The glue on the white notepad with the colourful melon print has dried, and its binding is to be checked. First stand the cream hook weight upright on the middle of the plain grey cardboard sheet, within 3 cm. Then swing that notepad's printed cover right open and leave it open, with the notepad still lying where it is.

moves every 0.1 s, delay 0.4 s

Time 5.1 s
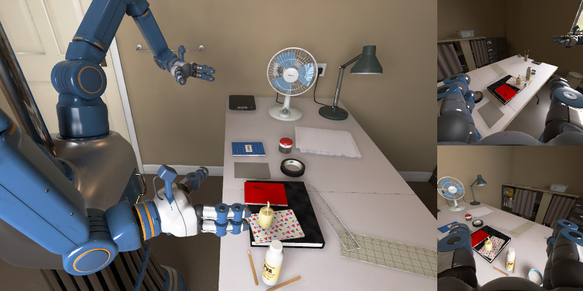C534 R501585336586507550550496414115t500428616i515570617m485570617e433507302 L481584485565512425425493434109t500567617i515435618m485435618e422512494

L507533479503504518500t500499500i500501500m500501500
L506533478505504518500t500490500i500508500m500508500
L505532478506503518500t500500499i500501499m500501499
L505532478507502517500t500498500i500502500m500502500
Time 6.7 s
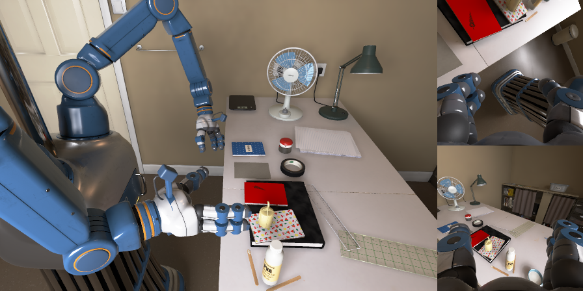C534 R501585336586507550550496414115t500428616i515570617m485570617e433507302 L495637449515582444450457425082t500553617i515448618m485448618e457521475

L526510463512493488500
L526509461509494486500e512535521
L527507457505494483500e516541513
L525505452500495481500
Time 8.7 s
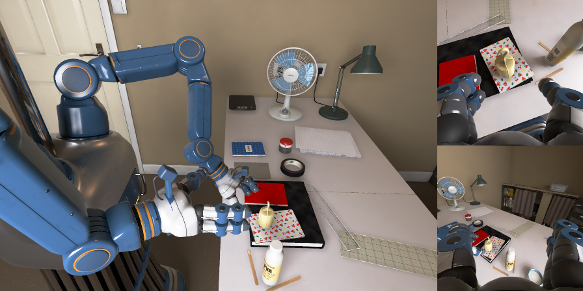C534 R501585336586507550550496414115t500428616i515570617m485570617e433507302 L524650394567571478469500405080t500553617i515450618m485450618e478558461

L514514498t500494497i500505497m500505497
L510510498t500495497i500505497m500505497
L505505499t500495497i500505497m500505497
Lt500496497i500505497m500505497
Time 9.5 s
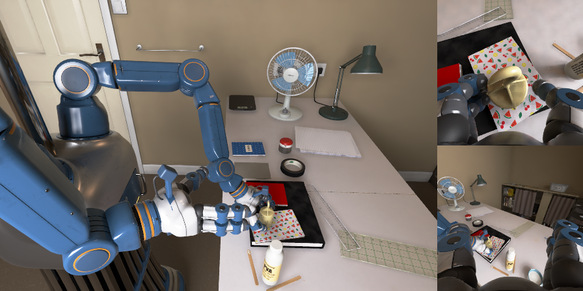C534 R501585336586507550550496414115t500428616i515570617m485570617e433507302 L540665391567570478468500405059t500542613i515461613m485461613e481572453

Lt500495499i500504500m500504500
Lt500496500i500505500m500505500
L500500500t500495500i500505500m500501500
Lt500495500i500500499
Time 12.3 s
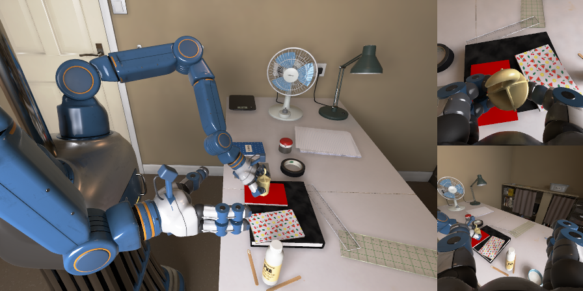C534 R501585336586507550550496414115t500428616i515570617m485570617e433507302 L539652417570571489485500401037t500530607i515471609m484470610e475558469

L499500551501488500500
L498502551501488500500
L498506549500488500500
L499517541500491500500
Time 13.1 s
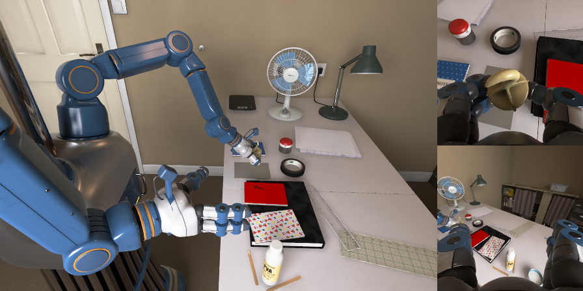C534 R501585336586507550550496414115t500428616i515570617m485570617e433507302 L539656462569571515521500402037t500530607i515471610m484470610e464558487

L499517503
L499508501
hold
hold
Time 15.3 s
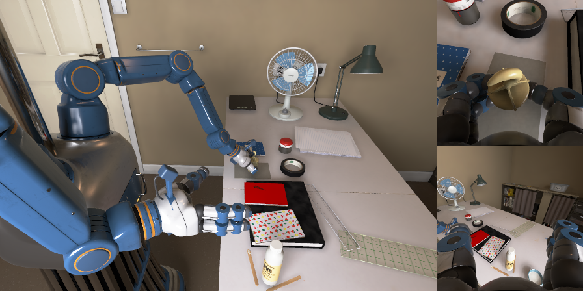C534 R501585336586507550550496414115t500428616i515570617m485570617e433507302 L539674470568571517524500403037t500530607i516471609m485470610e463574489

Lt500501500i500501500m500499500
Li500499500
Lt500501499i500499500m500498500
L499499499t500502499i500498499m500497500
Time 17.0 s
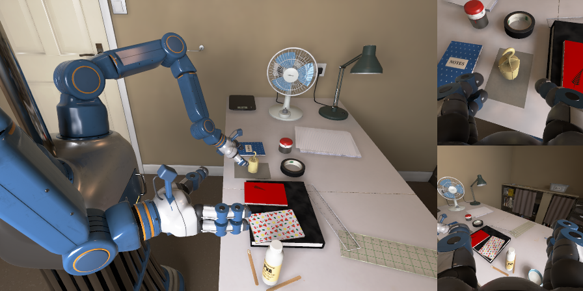C534 R501585336586507550550496414115t500428616i515570617m485570617e433507302 L524659467569570518525500403072t500548615i515453617m485454617e457561495

hold
Rt500504502i500498501m500498501
Rt500524508i499488505m500488505
Rt500550506i498471508m500471508 L500499500
Rt500568494i497462506m500462506
Rt500563483i498463503m500463503
hold
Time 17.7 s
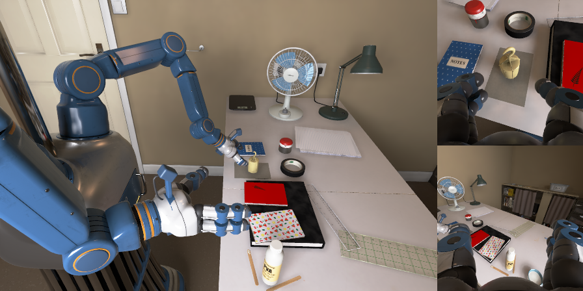C534 R501585336586507550550496414115t500429616i515570618m485570618e433507302 L524659467569570518525500403072t500548616i515453618m485454617e457560495

hold
Rt500508494m500492499
Rt500501500i501495495m500491494
Rt500494505i502497485m500498485
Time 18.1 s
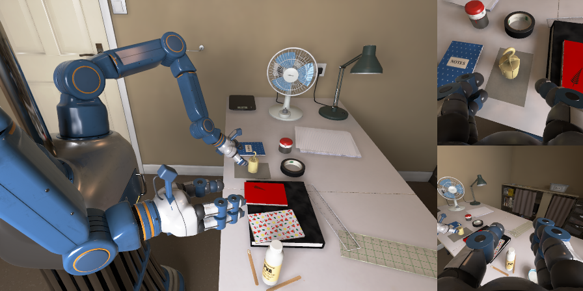C534 R501585336586507550550496414027t500489619i513539625m485539625e433507302 L524659467569570518525500403072t500548616i515453618m485454617e457560495

Rt500492506i502502475m500504475
Ri502507477m500508478
hold
Rt500496502
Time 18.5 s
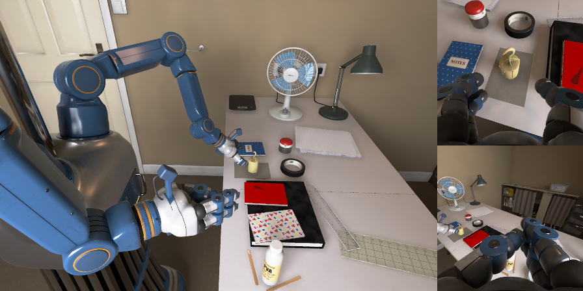C534 R501585336586507550550496414000t500509607i513524624m485523624e433507302 L524659467569570518525500403072t500548616i515453618m485454617e457560495

Rt500497502m500504498
Ri500502498m500503498
R499505502499499502500i500501498m500502498 L499498496t500494496i500505496m500506496
R498514506498497506500i500501498m500501498 L499495488499503500500t500488493i500511493m500511493
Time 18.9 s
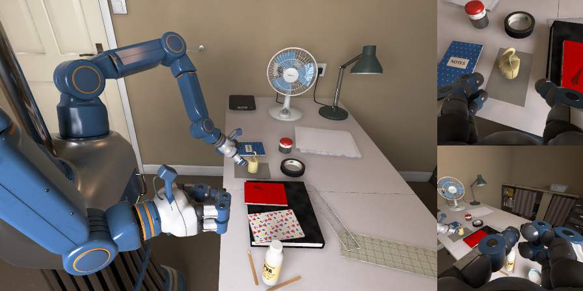C534 R501585336586507550550496414000t500502613i515524599m485524600e433507302 L524659467569570518525500403072t500548616i515453618m485454617e457560495

R497522510497496510500 L498492481499505500500t500488493i500512493m500512493
R496528512496495513500 L498491477499506500500t500489495i500511495m500511495
R494532513496494515500 L498490473499507500500t500489497i500511497m500511497
R493535513495493516500 L499489470499508500500t500490499i500510499m500511499
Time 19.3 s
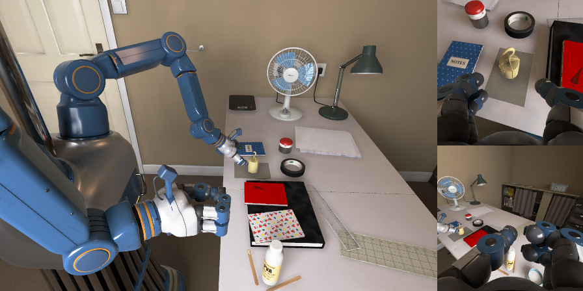C534 R501586336586508551551496414006t500499614i515527596m485528597e433507302 L524659466569570518525500403069t500547615i515454617m485455617e457560495

R491536512494494517500 L501489468499508501500t500494499i500506499m500506499
R489535512493494517500 L505491466499509501500t500495500i500506500m500505500
R487534510492494516500 L510493467498509500500t500499499i500502499m500501499
R486533508492494516500 L515496468498509500500t500494497i500505498m500505498
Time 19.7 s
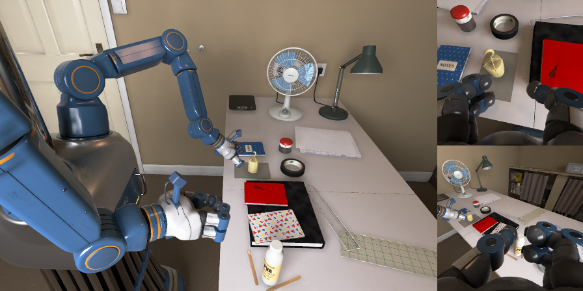C534 R499598341579526556558502418007t500499615i515528595m485528595e437509303 L523655456570570510516499401042t500533608i515468610m485468610e459557493

R485532506492494516500 L519498469499509500500t500499500i500501500m500501500e511504487
R484532505491494516500 L521500470499509500500t500495497i500505498m500504498e512505485
R483530504491495515500 L522500472498509500500t500500502i500501501m500501501e513504482
R482529502490495515500 L522501473498509500500t500498499i500502499m500502499e513503481
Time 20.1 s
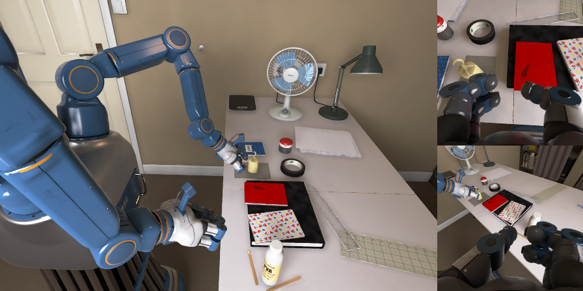C534 R495613346564550559564509423007t500499615i515528595m485528595e443512305 L525651442570571500503497400029t500526608i515475610m485475609e463555488

R482528499489495515500 L522501472499509500500t500495497i500505497m500505498e512504481
R482526497489496515500 L523500472499509500500t500501501i500500501m500500501e512506480
R482523496488496514500 L522501472499509501500e511505480
R483520494487496513500 L522500472499509500500e511504478
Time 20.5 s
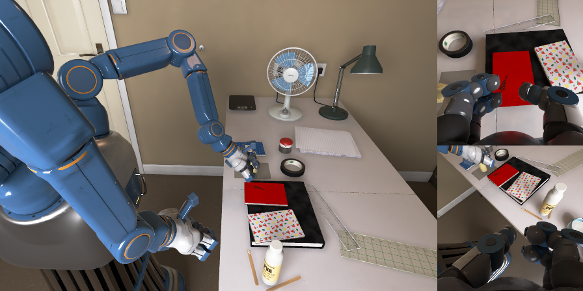C534 R488627349545570556567516427007t500499615i515528595m485528595e448514308 L534651429569571489489495401022t500523606i515478608m485478608e469556480

R484518492486497513500 L522501472498508500500
R485516491486497512500 L522501472498508500500i500499500
R488514489485498510500 L522501472499509500500
R491512487483499508500 L522500472499509500500
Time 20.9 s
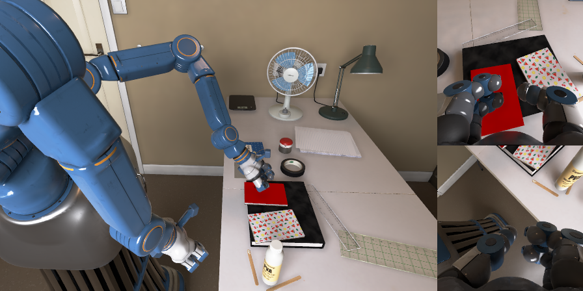C534 R481639348524586545568519429007t500499615i515528595m485528595e454517313 L545652416567571478476493403020t500522606i515479609m485479608e474558471

R495510487482499506500 L522501473499508500500
R499508486482500504500 L522505474499509500500
R505508487482501500500 L521509478498509500500
R511508488482501497500 L518514484498508500500
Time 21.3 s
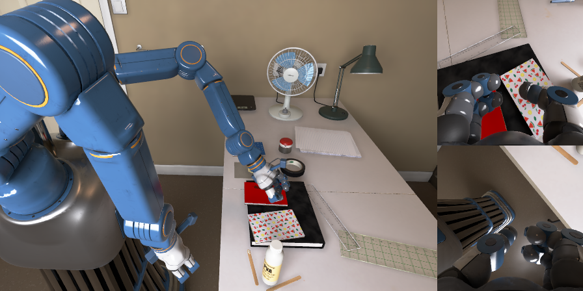C534 R474646344506596527568515428007t500499615i515528595m485528595e459518321 L555653404563571468463491408023t500524608i515478609m485478609e479561460

R517508491484503494500 L514518489499507500500
R523507497486503489500 L511519493500506500500
R527506504489503486500 L508517497500504500500
R530506509493504484500 L506514497499503500500
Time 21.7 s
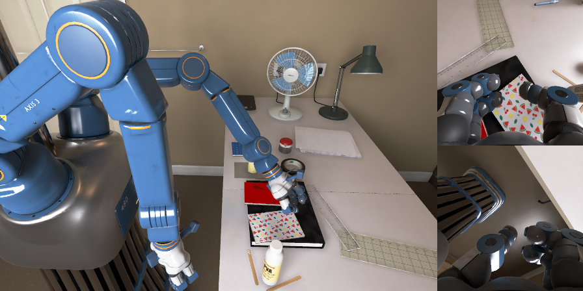C534 R474650338501600500568499426007t500499615i515528595m485528595e464519337 L564655393558570458451489414023t500524608i515478609m485478609e482566445

R530506515497504482500 L505509498499503500500
R529506520501503482500 L502504499
R528505524505503482500
R526505527507503482500
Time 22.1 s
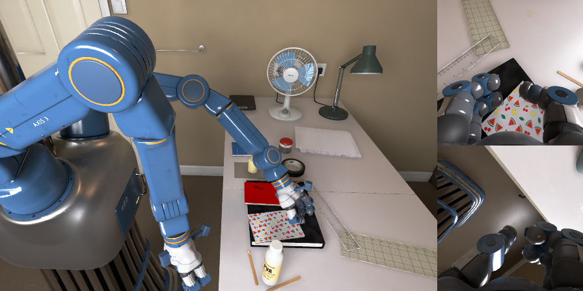C534 R484654336514597479562474426007t500499615i515528595m485528595e468525334 L570663389553570452443488419023t500524608i515478609m485478609e482579436

R523505529509502484500
R520504532511501485500
R517504533512501486500
R514504534514501488500
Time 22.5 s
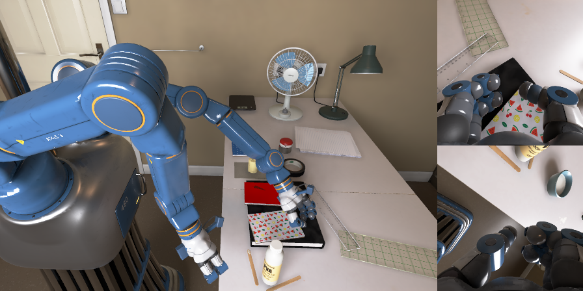C534 R497656344538590477549460423007t500499615i515528595m485528595e472534333 L571665388552570450441487420023t500524608i515478609m485478609e481584433

R512503535516500489500
R509502536516500490500
R508502535516499492500
R507503534517499493500
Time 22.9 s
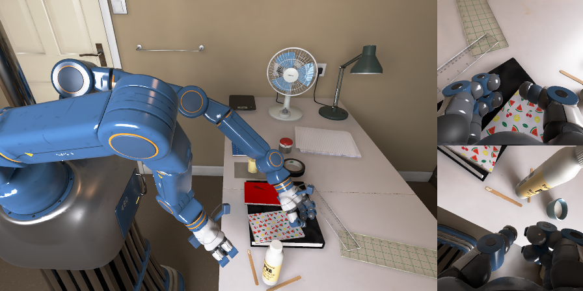C534 R507658358557581489537462415007t500499615i515528595m485528595e475544331 L571665389552570450441487420023t500524608i515478609m485478609e481584433

R510508529514499495500
R516515523508499497500
R518518516
R517517511
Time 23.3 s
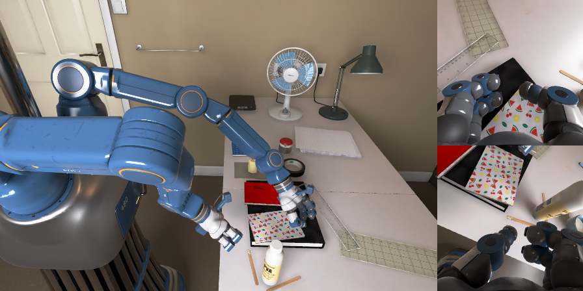C534 R512659373569572507532478408007t500499615i515528595m485528595e477555328 L571665389552570450441487420023t500524608i515478609m485478609e481584433

R512513505
hold
R500501500
hold
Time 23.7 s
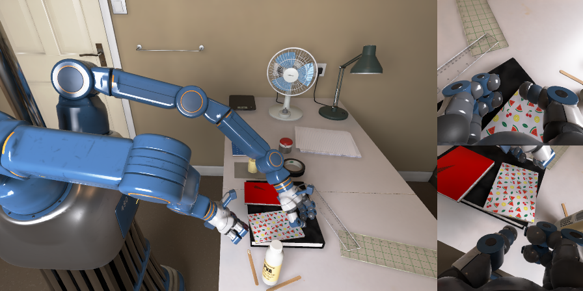C534 R518665384572567517532489406007t500499615i515528595m485528595e478565330 L571665389552570450441487420023t500524608i515478609m485478609e481584433

hold
R503501501501500500500 L500503501500500499500
R506504501 L499507501
R506504501 L498508501
R505503501 L497505500
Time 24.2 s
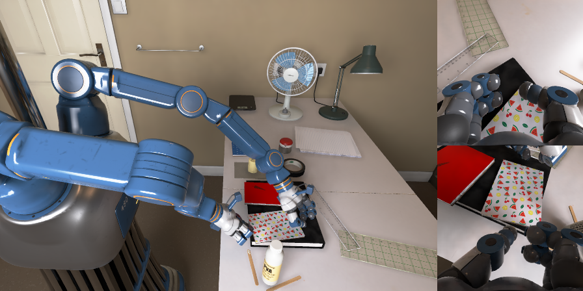C534 R521668385572567517532489406007t500499615i515528595m485528595e478569332 L571665389552570450441487420023t500524608i515478609m485478609e481584433

R504501501 L495503499
R503500500 L494500499
L494499499
L495499499
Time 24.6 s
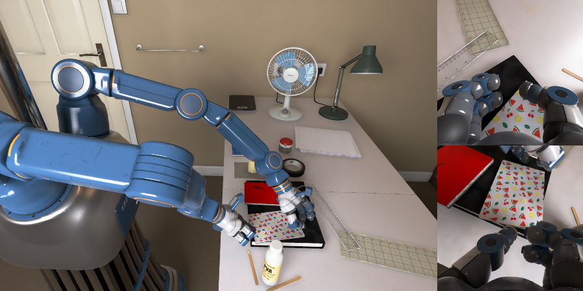C534 R524670386572567518532490406007t500499615i515528595m485528595e478570332 L571668389552569450441487420023t500524608i515478609m485478609e481587433

hold
hold
Lm498501499
hold
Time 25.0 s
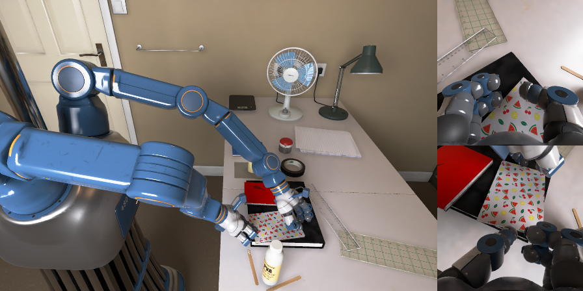C534 R525670386572567518532490406006t500499614i515528595m485528595e478570333 L569668389553569450441488420024t500524608i515478609m485477610e481585436

L498500500
L497499500
L496497500m497502499
L497495500
L499494500m497503499
L500493500
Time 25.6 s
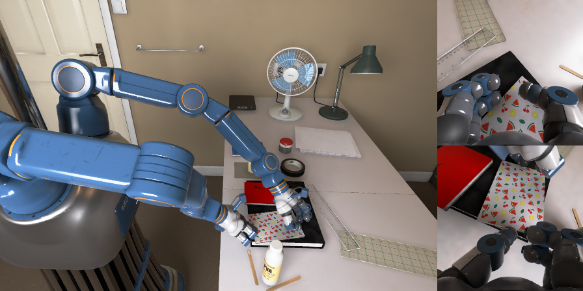C534 R525670386572567518532490406006t500499614i515528595m485528595e478570333 L568668388553569450441488420024t500524608i515478609m486476610e481584436

L500491500501500501500m498504498
L500487500
L499483499501500501500
L497480500502500502500m499504497
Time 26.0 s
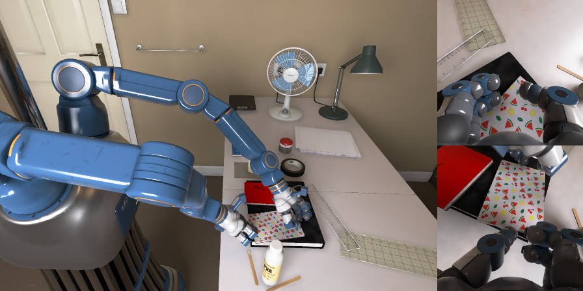C534 R525670386572567518532490406006t500499614i515528595m485528595e478570333 L567666388552569450441488420025t500524608i515478609m485476610e481582438

L495479499502500502500
L493479498503501501500
L493481498503502500500
L495488499502502500500
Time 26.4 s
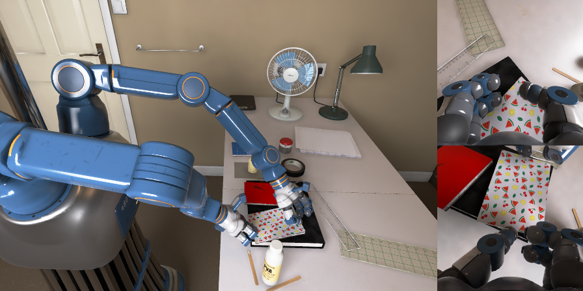C534 R525670386572567518532490406006t500499614i515528595m485528595e478570333 L567661388551571452441488420024t500524608i515478609m484477610e482576438

Lm499502499
hold
Lm499502500
L499498499
